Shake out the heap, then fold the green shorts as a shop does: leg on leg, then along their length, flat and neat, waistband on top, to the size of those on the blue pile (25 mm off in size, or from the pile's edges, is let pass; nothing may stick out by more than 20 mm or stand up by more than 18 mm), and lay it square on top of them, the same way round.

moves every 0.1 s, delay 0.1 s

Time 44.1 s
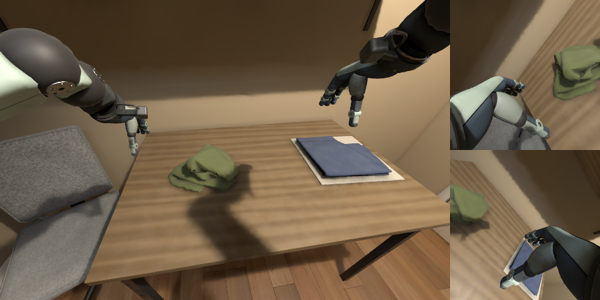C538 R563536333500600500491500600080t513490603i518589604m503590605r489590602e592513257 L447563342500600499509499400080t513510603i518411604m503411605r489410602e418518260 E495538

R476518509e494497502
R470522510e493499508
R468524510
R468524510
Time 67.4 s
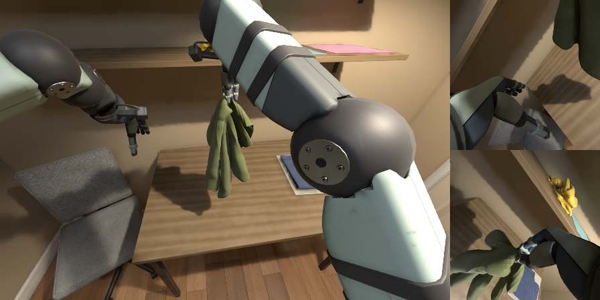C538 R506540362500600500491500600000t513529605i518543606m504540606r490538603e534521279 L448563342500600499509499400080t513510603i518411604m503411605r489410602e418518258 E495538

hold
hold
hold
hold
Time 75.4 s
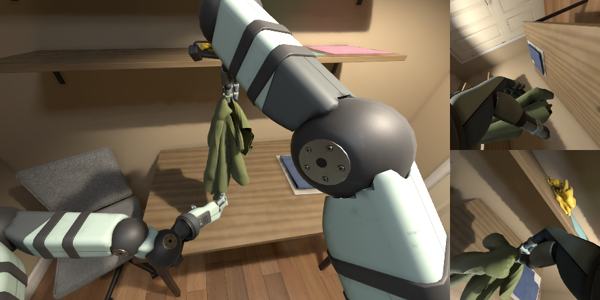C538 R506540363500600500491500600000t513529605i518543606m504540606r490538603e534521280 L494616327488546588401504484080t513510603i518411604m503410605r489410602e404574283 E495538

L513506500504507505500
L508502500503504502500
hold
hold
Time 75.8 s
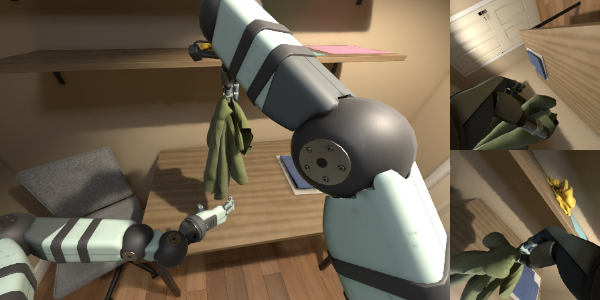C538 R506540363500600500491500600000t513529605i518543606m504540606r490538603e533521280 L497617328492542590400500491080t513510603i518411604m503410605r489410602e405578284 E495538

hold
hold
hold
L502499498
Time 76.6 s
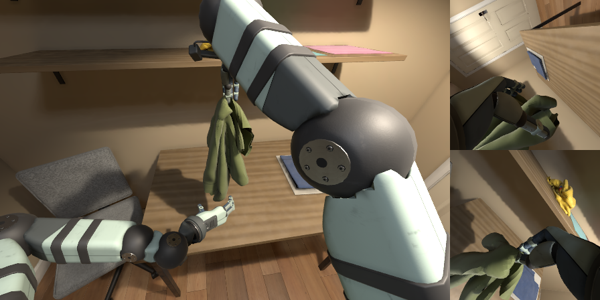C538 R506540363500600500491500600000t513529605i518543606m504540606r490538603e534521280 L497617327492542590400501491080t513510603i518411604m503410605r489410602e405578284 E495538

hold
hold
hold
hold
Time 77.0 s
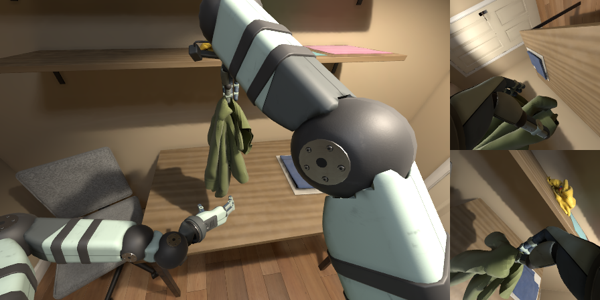C538 R506540363500600500491500600000t513529605i518543606m504540606r490538603e534521280 L497617327492542590400500491080t513510603i518411604m503410605r489410602e405578284 E495538

hold
hold
hold
hold
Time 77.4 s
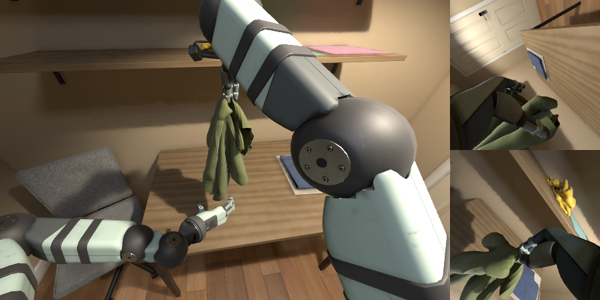C538 R506540363500600500491500600000t513529605i518543606m504540606r490538603e534521280 L497617327492542590400500491080t513510603i518411604m503410605r489410602e405578284 E495538

hold
hold
hold
hold
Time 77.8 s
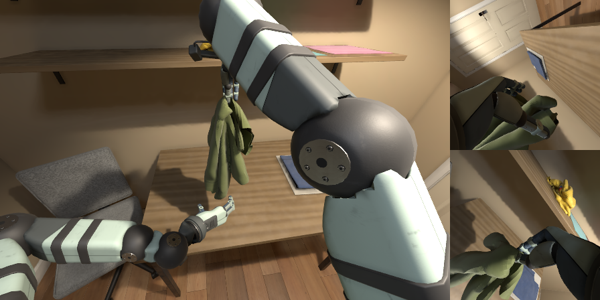C538 R506540363500600500491500600000t513529605i518543606m504540606r490538603e534521280 L497617327492542590400500491080t513510603i518411604m503410605r489410602e405578284 E495538

hold
hold
hold
hold
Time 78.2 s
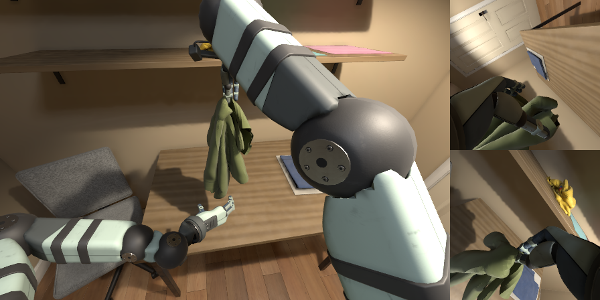C538 R506540363500600500491500600000t513529605i518543606m504540606r490538603e534521280 L497617327492542590400500491080t513510603i518411604m503410605r489410602e405578284 E495538

hold
hold
hold
hold
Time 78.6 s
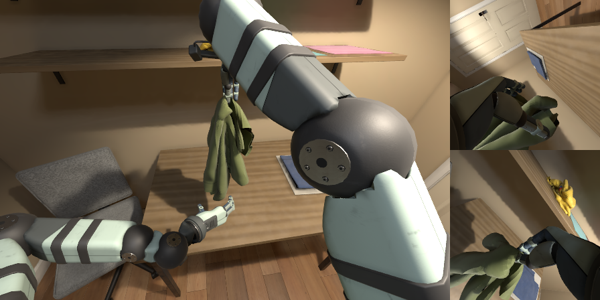C538 R506540363500600500491500600000t513529605i518543606m504540606r490538603e534521280 L497617327492542590400500491080t513510603i518411604m503410605r489410602e405578284 E495538

hold
hold
hold
hold
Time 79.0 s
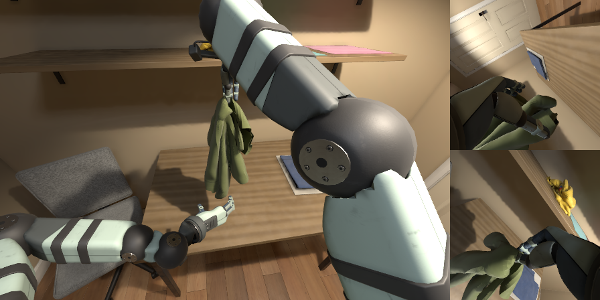C538 R506540363500600500491500600000t513529605i518543606m504540606r490538603e534521280 L497617327492542590400500491080t513510603i518411604m503410605r489410602e405578284 E495538

hold
hold
hold
hold
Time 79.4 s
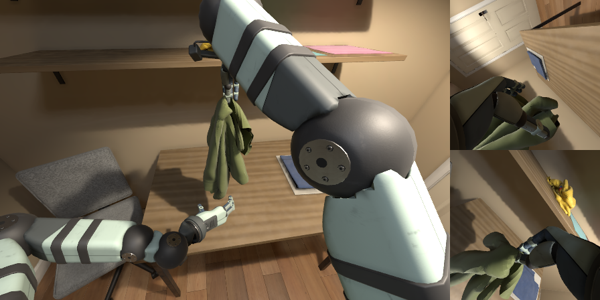C538 R506540363500600500491500600000t513529605i518543606m504540606r490538603e534521280 L497617327492542590400500491080t513510603i518411604m503410605r489410602e405578284 E495538

hold
hold
hold
hold
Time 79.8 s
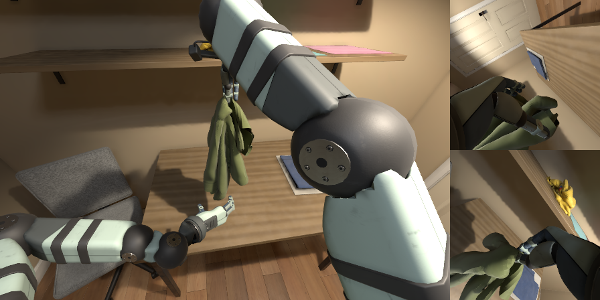C538 R506540363500600500491500600000t513529605i518543606m504540606r490538603e534521280 L497617327492542590400500491080t513510603i518411604m503410605r489410602e405578284 E495538

hold
hold
hold
hold
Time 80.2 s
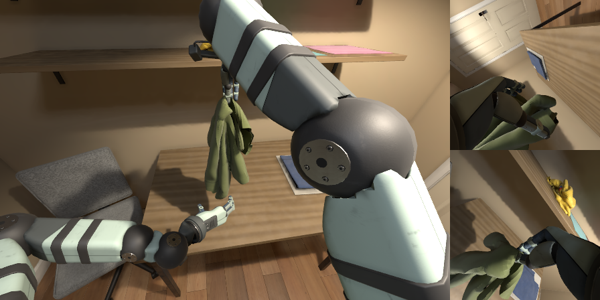C538 R506540363500600500491500600000t513529605i518543606m504540606r490538603e534521280 L497617327492542590400500491080t513510603i518411604m503410605r489410602e405578284 E495538

hold
hold
hold
hold
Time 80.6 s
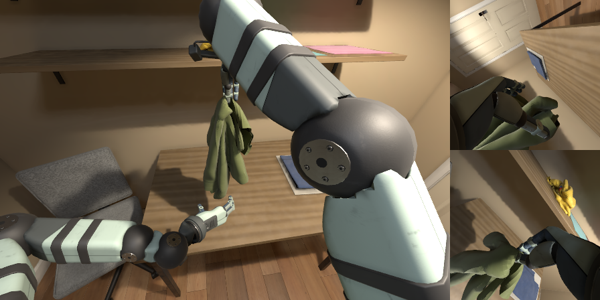C538 R506540363500600500491500600000t513529605i518543606m504540606r490538603e534521280 L497617327492542590400500491080t513510603i518411604m503410605r489410602e405578284 E495538

hold
hold
hold
hold
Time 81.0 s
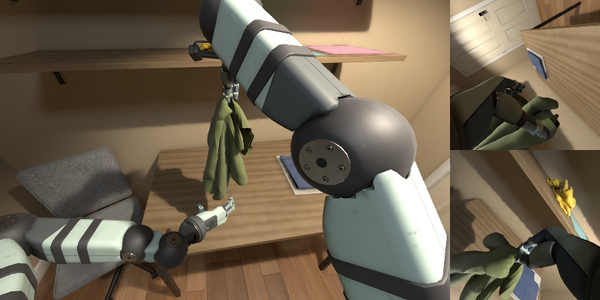C538 R506540363500600500491500600000t513529605i518543606m504540606r490538603e534521280 L497617327492542590400500491080t513510603i518411604m503410605r489410602e405578284 E495538

hold
hold
hold
hold
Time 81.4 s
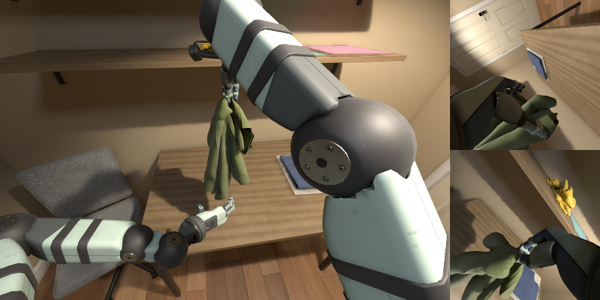C538 R506540363500600500491500600000t513529605i518543606m504540606r490538603e534521280 L497617327492542590400500491080t513510603i518411604m503410605r489410602e405578284 E495538

hold
hold
hold
hold
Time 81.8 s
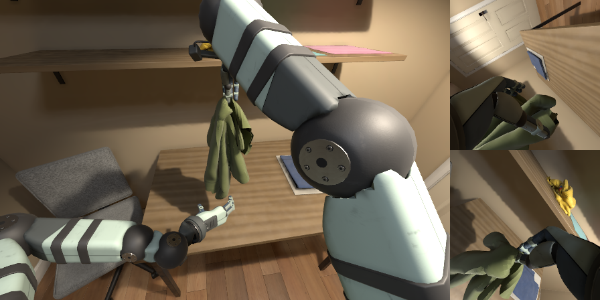C538 R506540363500600500491500600000t513529605i518543606m504540606r490538603e534521280 L497617327492542590400500491080t513510603i518411604m503410605r489410602e405578284 E495538

hold
hold
hold
hold
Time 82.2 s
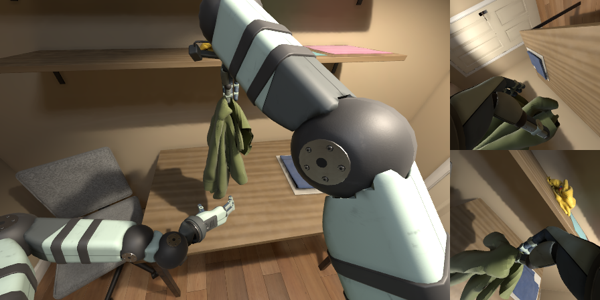C538 R506540363500600500491500600000t513529605i518543606m504540606r490538603e534521280 L497617327492542590400500491080t513510603i518411604m503410605r489410602e405578284 E495538

hold
hold
hold
hold
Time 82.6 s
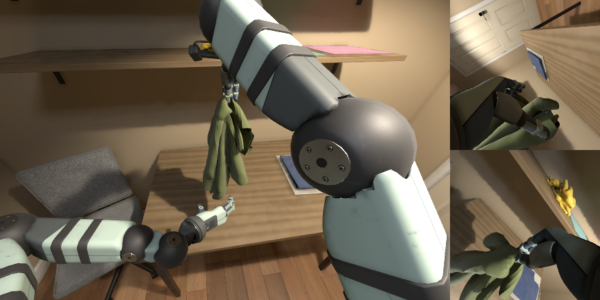C538 R506540363500600500491500600000t513529605i518543606m504540606r490538603e534521280 L497617327492542590400500491080t513510603i518411604m503410605r489410602e405578284 E495538

hold
hold
hold
hold
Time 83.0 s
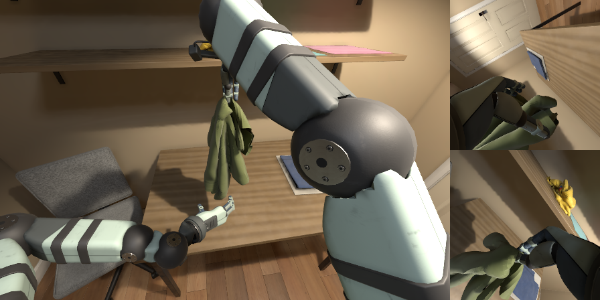C538 R506540363500600500491500600000t513529605i518543606m504540606r490538603e534521280 L497617327492542590400500491080t513510603i518411604m503410605r489410602e405578284 E495538

hold
hold
hold
hold
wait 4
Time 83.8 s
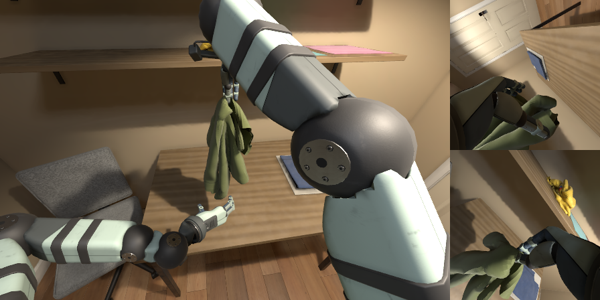C538 R506540363500600500491500600000t513529605i518543606m504540606r490538603e534521280 L497617327492542590400500491080t513510603i518411604m503410605r489410602e405578284 E495538

hold
hold
hold
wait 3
L502503503
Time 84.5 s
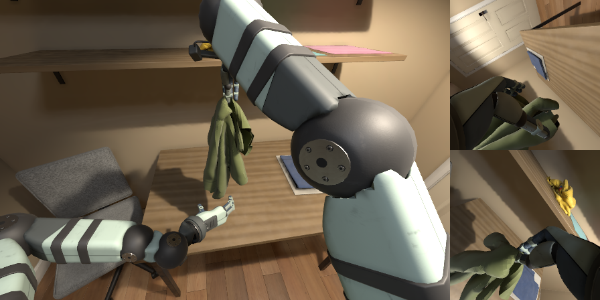C538 R506540363500600500491500600000t513529605i518543606m504540606r490538603e534521280 L497617327492542590400500491080t513510603i518411604m503410605r489410602e405578284 E495538

L503507509501500501500e502511501
L504511515502500501500
L505514519503500500500e507513504
L505516521503500500500e511503508
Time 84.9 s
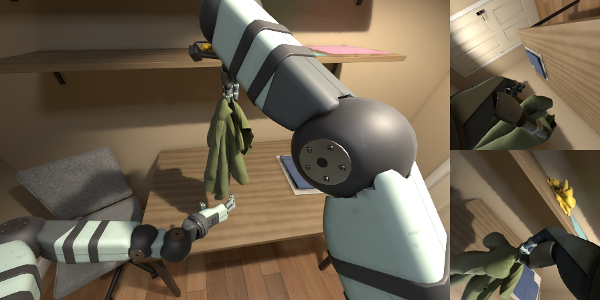C538 R506541363500600500491500600000t513529605i518543606m504540606r490538603e534521280 L499622334492540591400500491080t513510603i518411604m503410605r489410602e407583285 E495538

L506516520503500501500e516492512
L505512516503500501500e515490510
L503508511e511492508
L502504505501500500500
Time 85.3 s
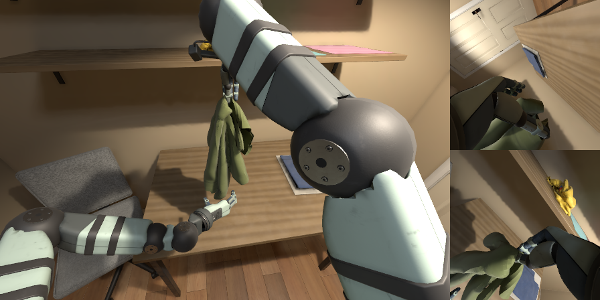C538 R506540363500600500491500600000t513529605i518543606m504540606r490538603e533521280 L500627342491536593400499491080t513510603i518411604m503410605r489410602e413580289 E495538

hold
hold
hold
hold
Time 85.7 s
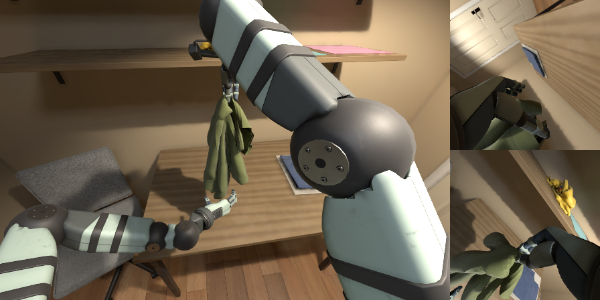C538 R506540363500600500491500600000t513529605i518543606m504540606r490538603e533521280 L500627342491536593400500491080t513510603i518411604m503410605r489410602e413580290 E495538

hold
hold
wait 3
Lt500497501i500503501m500504500r500504500
L502499499t500496501i500505501m500505500r500505500e504494503
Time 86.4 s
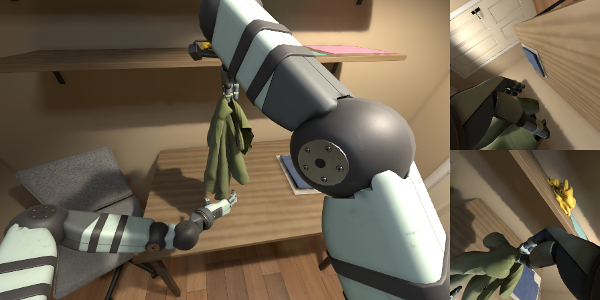C538 R506540363500600500491500600000t513529605i518543606m504540606r490538603e533521280 L500627342491536593400500491080t513510603i518411604m503411605r489410602e413580290 E495538

Lt500495501m500505500r500505500e505492503
L502500499t500495500i500505500m500505500r500505500e505493503
L503500498t500495500i500505500m500505500r500505500e505494504
Lt500495500i500505500m500505500r500505500e506492503
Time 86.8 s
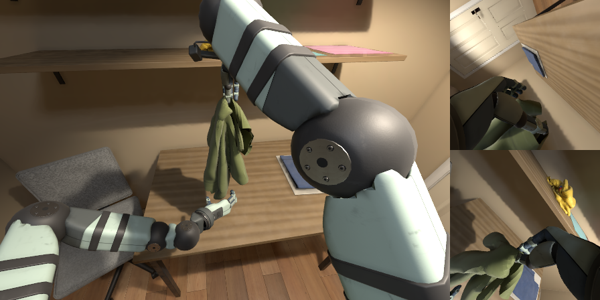C538 R506541363500600500491500600000t513529605i518543606m504540606r490538603e533521280 L501628342491536593400500491073t513504604i518418605m503417605r490417602e415577291 E495538

L502499499t500495500i500505500m500505500r500505500
Lt500495500i500505500m500505500r500505500e505492503
L502499498t500495500i500505500m500505500r500505500
L502499498t500495500i500505500m500505500r500505500e506493502
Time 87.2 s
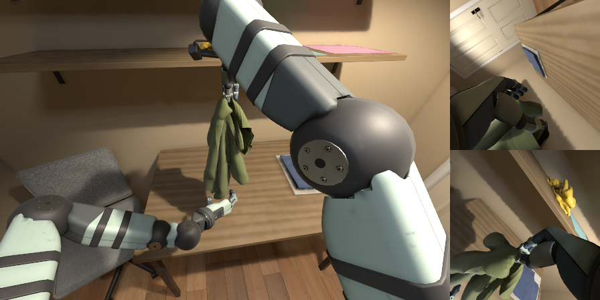C538 R506540363500600500491500600000t513529605i518543606m504540606r490538603e533521280 L501628342491536593400499491061t513498604i518425605m504424605r490424602e417573292 E495538

L503500499t500495500i500505500m500505500r500505500e507493503
Lt500495500i500505500m500505500r500505500e507492503
L502500499t500495500i500505500m500505500r500505500
L502500498t500495500i500505500m500505500r500505500e507494502
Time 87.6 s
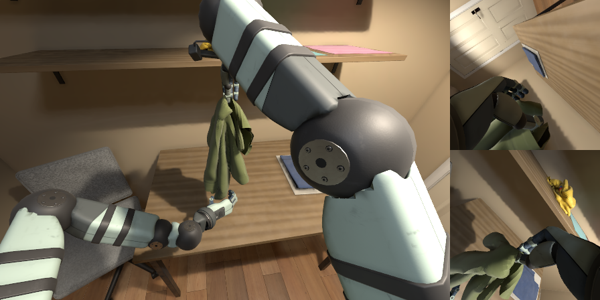C538 R506541363500600500491500600000t513529605i518543606m504540606r490538603e533521280 L502628342491536593400499491049t513492604i517431605m504430605r490430602e420571293 E495538

L502499498t500495500i500505500m500505500r500505500e508492502
L502499499t500496500i500505500m500505500r500505500e506493502
L502499499t500496500i500505500m500505500r500505500e506493502
L502499499t500496500i500505500m500505500r500505500e506493502
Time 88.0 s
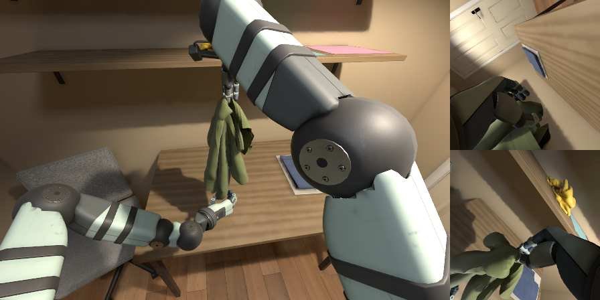C538 R506540363500600500491500600000t513529605i518543606m504540606r490538603e533521280 L503628342491536593400499491037t513487604i517437605m504436605r490436602e423567294 E495538

L501499500t500496500i500505500m500505500r500505500e506494501
L501498500t500496500i500505500m500505500r500505500e505492501
L500497501t500496500i500505500m500505500r500505500e503494500
L500498501t500496500i500505500m500505500r500505500
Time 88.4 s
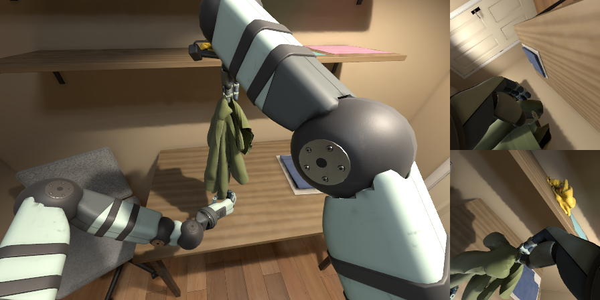C538 R506540363500600500491500600000t513529605i518543606m504540606r490538603e533521280 L503627343491536593400499491027t513482604i517443605m504442605r490442602e425564295 E495538

L500498501t500495500i500506500m500505500r500505500
L500497501t500495500i500506500m500505500r500505500
L500497501t500495500i500506500m500505500r500505500
L501498501t500495500i500506500m500505500r500505500
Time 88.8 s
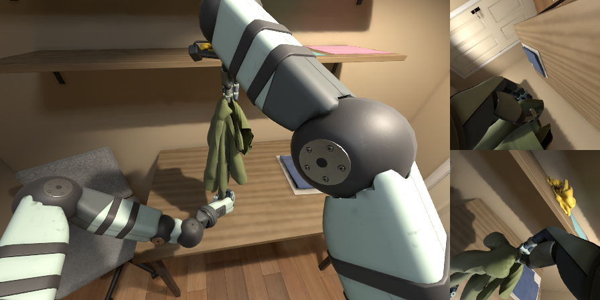C538 R506541363500600500491500600000t513529605i518543606m504540606r490538603e533521280 L503627344491536593400499491015t513477605i517450606m504448605r490448602e425563294 E495538

Lt499495500i500506500m500505500r500505500
Lt499495500i500506499m500505500r500505500
L500499498t500495500i500507499m500505500r500505500
Lt500494500i500506499m500505500r500506500
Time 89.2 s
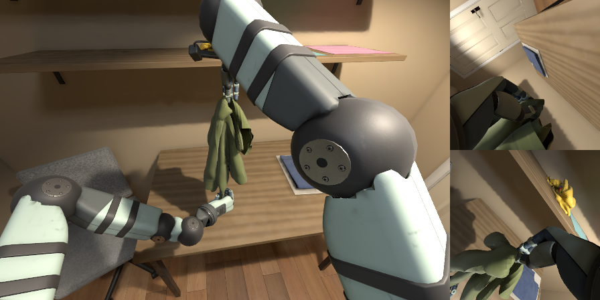C538 R506540363500600500491500600000t513529605i518543606m504540606r490538603e533521280 L503626344491536593400499491003t512472605i518457606m504455606r490454602e425563294 E495538

Lt500494500m500506500r500506500
Lt500492499m500506499r500505500
Lt501485495i499508497m500504498
Lt503472488i498516493m501508495
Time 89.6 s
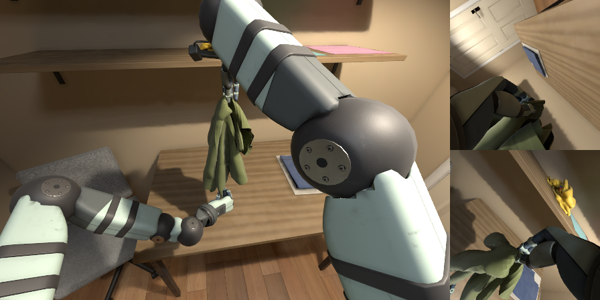C538 R506540363500600500491500600000t513529605i518543606m504540606r490538603e533521280 L503626344491536593400499491000t512471606i518458605m503459607r490461603e425563294 E495538

Lt505464481i497522489m501511493
hold
Lt505464481
hold
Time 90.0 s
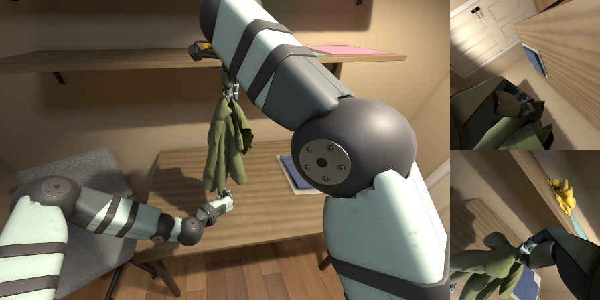C538 R506540363500600500491500600000t513529605i518543606m504540606r490538603e533521280 L503626344491536593400499491000t512470606i518459605m503459606r490461603e425563294 E495538

hold
R506502502 L497492499498500499500
R512505506 L492483498495499499500
R518508511 L487473498493497499500
R522510514 L484466499491496498500
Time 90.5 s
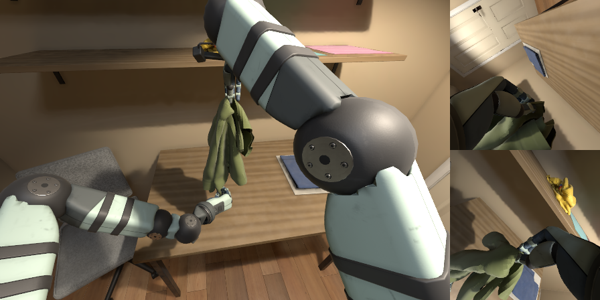C538 R509542365500600500491500600000t513529605i518543606m504540606r490538603e536522282 L500622344491541591401500490000t512470606i518458605m503459606r490461603e420555290 E495538

R523513514 L483463499490496498500
R522514513 L484463499489495498500e490467477
R520515511 L485462500489495498500
R518515509 L485463501489495499500
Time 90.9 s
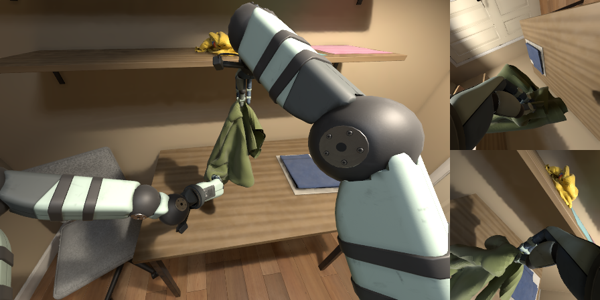C538 R518548372500600500491500600000t513530605i518543606m504540606r490538603e543523286 L492606344487554583401501483000t512470606i518458605m503459606r490461603e415540280 E495538

R515516507 L486462501490495498500
R513516505 L489463500490495498500
R510517503500499500500 L491462501489495498500
R507518500 L493461502489494497500
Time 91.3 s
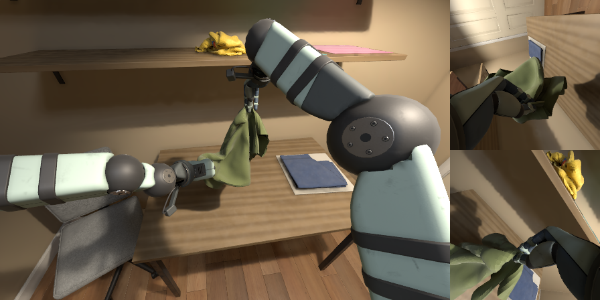C538 R524555376500600500491500600000t513530605i518543606m504540606r490538603e550523288 L486590345482567572403501476000t512470606i518458605m503459606r490461603e414530271 E495538

R505519499500498500500 L495462503490493496500e505488492
R504519498501496500500 L495462505490492495500
R504521497500496500500 L495462507490490495500
R504522497500496500500 L495462507490490495500
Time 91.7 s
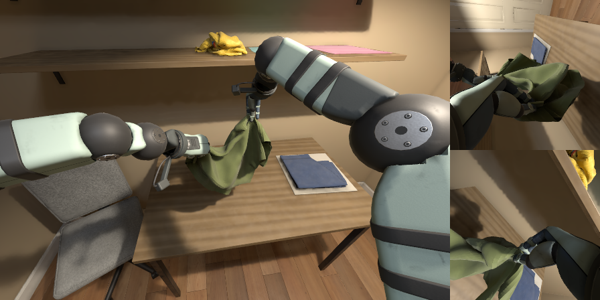C538 R526564376500600500487500599000t513530605i518543606m504540606r490538603e559524289 L483574347480579558407502464000t512469605i518458605m503459606r490461603e418524267 E495538

R503523497500496501500 L495462508490491494500
R502525495500496501500 L495461509489491494500
R502525494500496500500 L496462510490490495500
R502526494500496500500 L496461511490490495500
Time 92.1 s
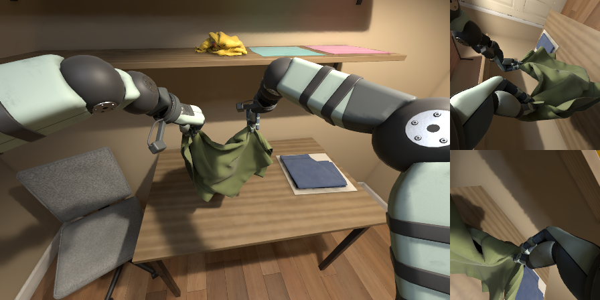C538 R527575375500600500481500598000t513530605i518543606m504540606r490538603e567526290 L481558351480589541413503451000t512469605i518458605m503459606r490461603e427519266 E495538

R503527492500496500500 L496462512490490495500
R502527491500496500500e516511506 L497463512490491495500
R502522492500497500500 L498469510492493496500r500501499
R501515493500498500500 L499477507495494497500
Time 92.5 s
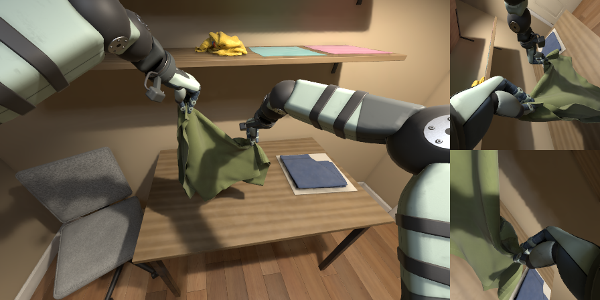C538 R528587373500600500475500597000t513530605i518543606m504540606r490538603e574529292 L479542356483596524421501439000t511469605i518458605m503459606r489461603e445516270 E495538

R500508495 L499487502
hold
hold
L497498498
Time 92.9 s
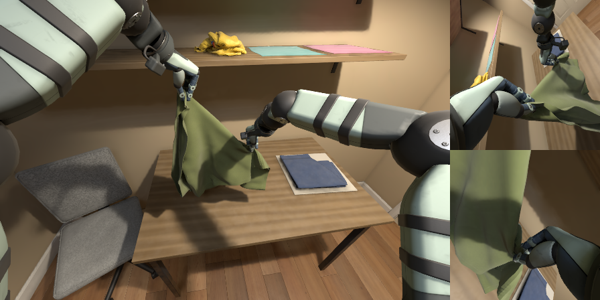C538 R528590372500600500474500596000t514530605i518543606m504539605r490538603e575530292 L479538357483597520424500436000t511469605i518459605m503459606r489460603e449517271 E495538

hold
Li497521489
hold
hold
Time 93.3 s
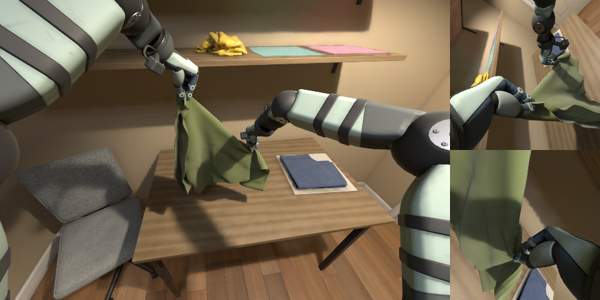C538 R528590372500600500474500597000t514530605i518543606m504539605r490538603e575530292 L479538357483597520424500436000t511469605i518459605m503459606r489459603e450517271 E495538

hold
hold
hold
hold
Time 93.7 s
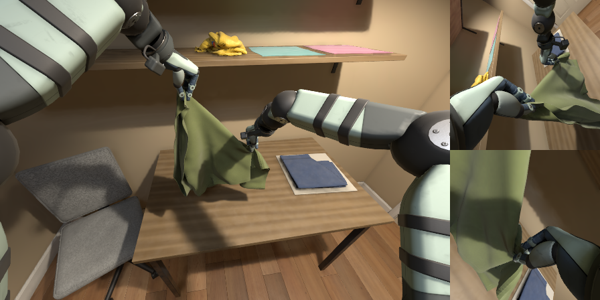C538 R528590372500600500474500597000t514530605i518543606m504539605r490538603e575530292 L479538357484597520424500436000t511469605i518459605m503459606r489459603e450517271 E495538

R499500498t503533483i497480490m500492495r500502500
R498500498t500514496i499499500m499509502r498512503
R497500498t499480501i500529502m498535503r497535504
R497499498t499462499i500540500m498546500r499545500
